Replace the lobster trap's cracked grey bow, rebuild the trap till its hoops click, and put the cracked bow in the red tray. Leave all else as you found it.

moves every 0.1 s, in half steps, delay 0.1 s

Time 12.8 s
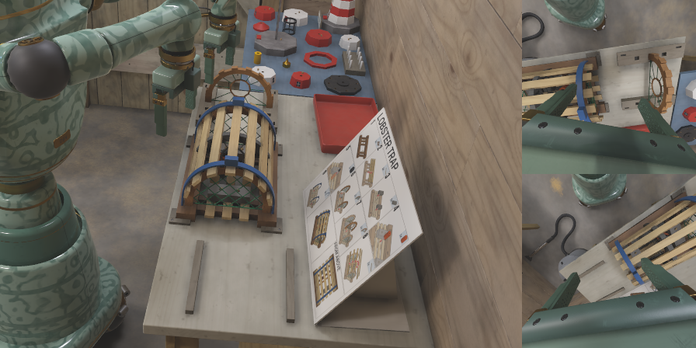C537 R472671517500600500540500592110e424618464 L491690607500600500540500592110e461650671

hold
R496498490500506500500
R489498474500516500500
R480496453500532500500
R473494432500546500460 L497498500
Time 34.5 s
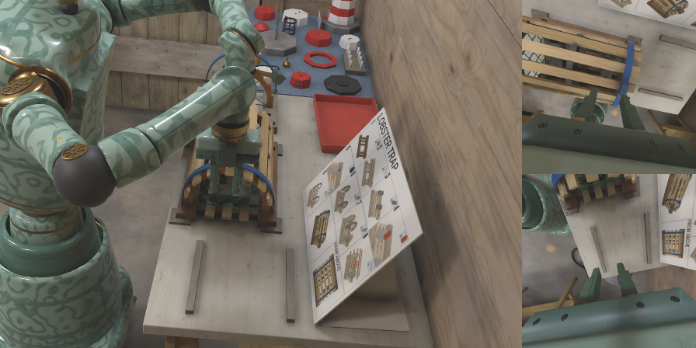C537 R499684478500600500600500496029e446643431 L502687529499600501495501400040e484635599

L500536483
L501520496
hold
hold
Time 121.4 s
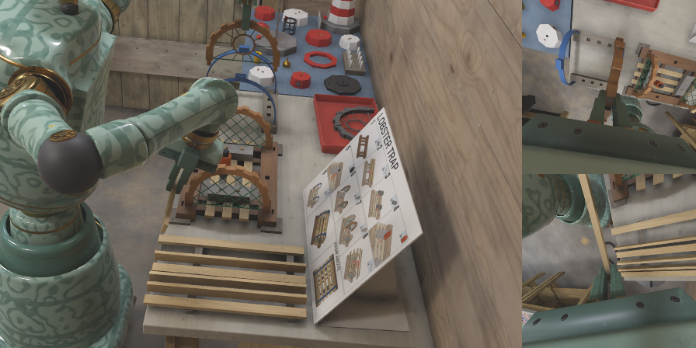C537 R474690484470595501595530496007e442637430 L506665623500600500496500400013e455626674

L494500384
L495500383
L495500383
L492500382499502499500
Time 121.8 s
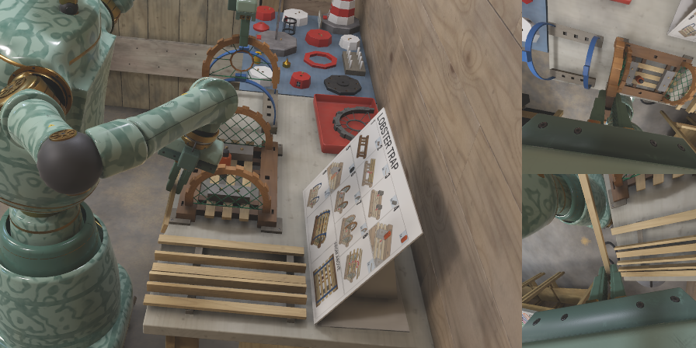C537 R474690484470595501595530496007e442637430 L505665598500600501496501400013e465622661

L494500384
L494500384
L494502384
L494508387
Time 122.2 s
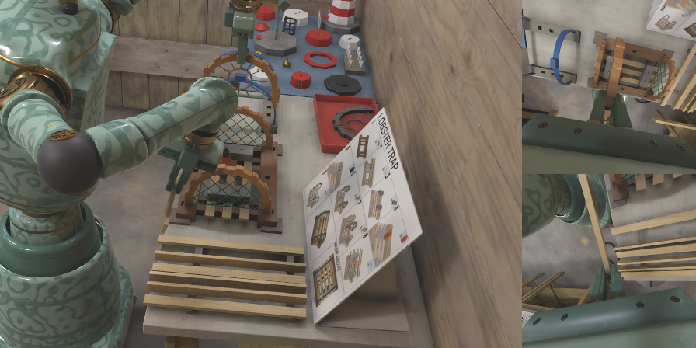C537 R474690484470595501595530496007e441637430 L504665575500600501495501400013e475620643

L495518394
L497550428
L499582465
L500602492
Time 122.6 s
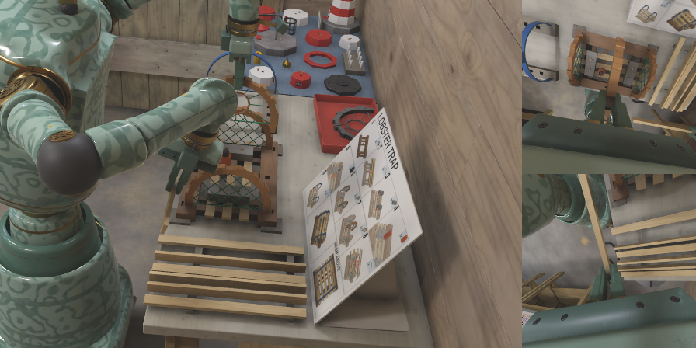C537 R474690484470595502595530496007e441637430 L503673556500600501495501400013e480622625

L499602499
L497596500
L497584500
L499564501
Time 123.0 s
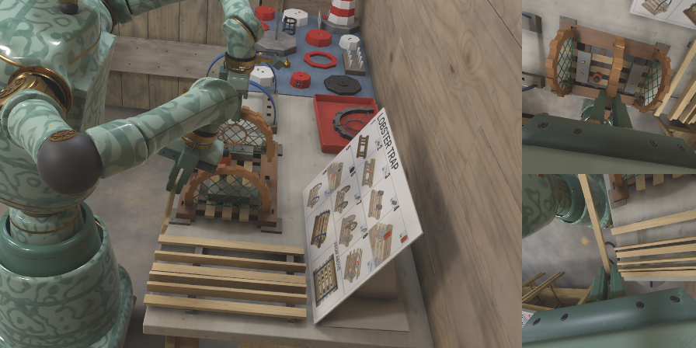C537 R474690484470595501595530496007e441637430 L503693556500600500495500400013e485634626

L499542501
L500520500
hold
hold
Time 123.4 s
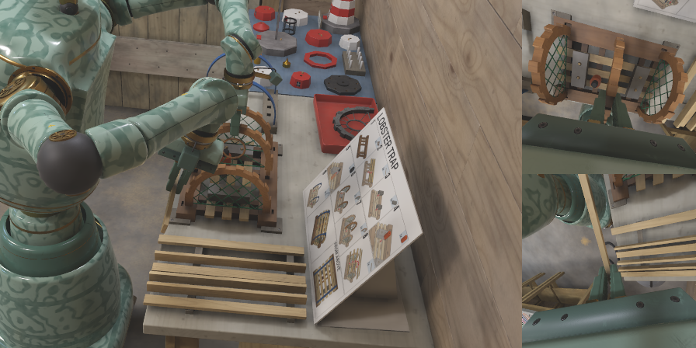C537 R474690484470595501595530496007e441637430 L503701556500600500495500400013e487640626

hold
L497502500
L497506500
L500508500
L500510500
L500510500
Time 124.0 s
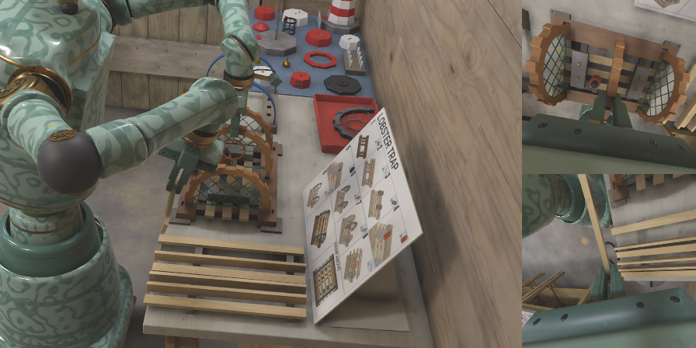C537 R474690484470595501595530496007e441637430 L503702556500600500495500400013e487640626

L497508500
L499508501
L499508501
L500510500
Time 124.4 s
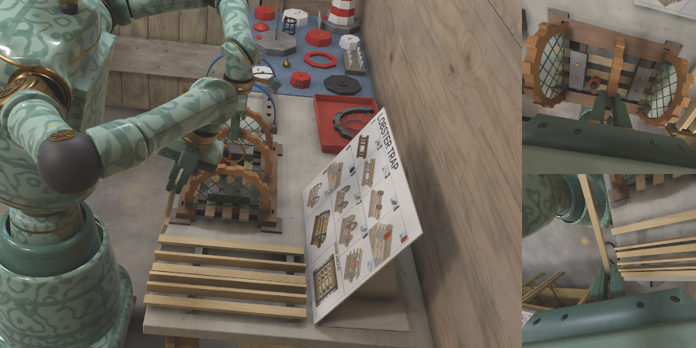C537 R474690484470595501595530496007e441637430 L503705556500600500495500400013e487642626

L500510500
L500508500
L499508501
L497508500
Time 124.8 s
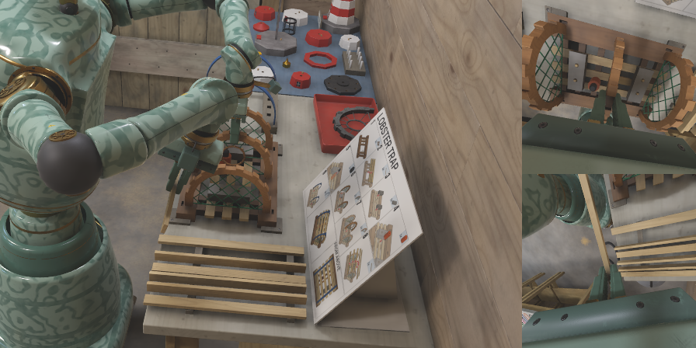C537 R474690484470595501595530496007e441637430 L503707556500600500495500400013e488643626

hold
hold
L499498501
hold
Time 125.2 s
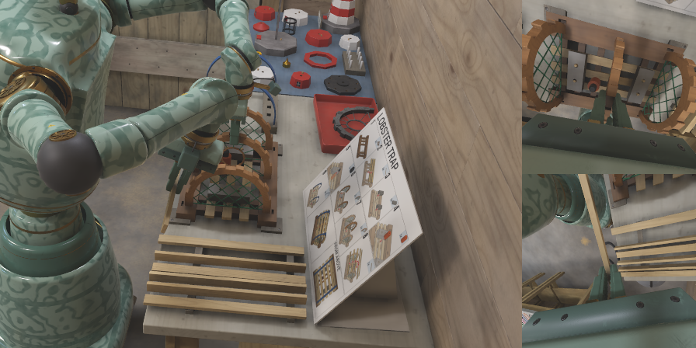C537 R474690484470595501595530496007e441637430 L503708556500600500495500400013e488644626

hold
hold
L500500500500500500523
hold
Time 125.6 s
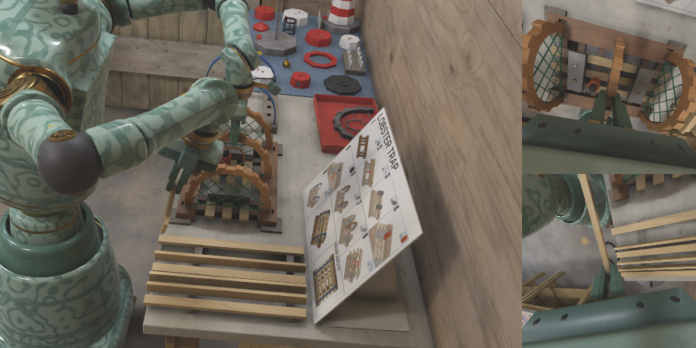C537 R474690484470595501595530496007e441637430 L503708556500600500495500400013e488644626

hold
L497498500
L497490500
L499468499
